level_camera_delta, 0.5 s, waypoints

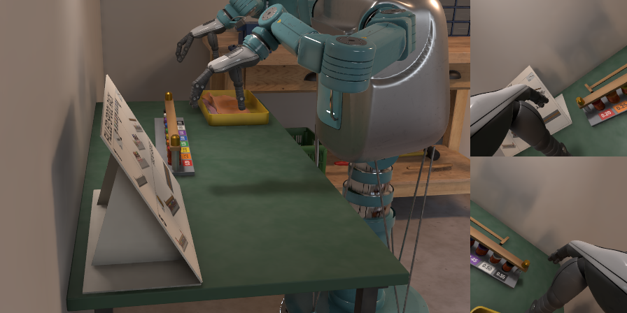R -104 345 1805, -16 99 1, -99 -16 3, 96, tips 15 -12 123, 21 101 126, 4 106 125. L -30 346 1314, -15 99 -5, 91 16 38, 96, tips 15 13 123, 21 -105 124, 4 -106 125. Base. Camera 535, 1 34 94, 100 -3 0

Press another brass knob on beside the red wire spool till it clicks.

R501483502500500505500t500500500i500504498m500500500 L504482500497500505500t500500500i500499499m500500500 B500500500
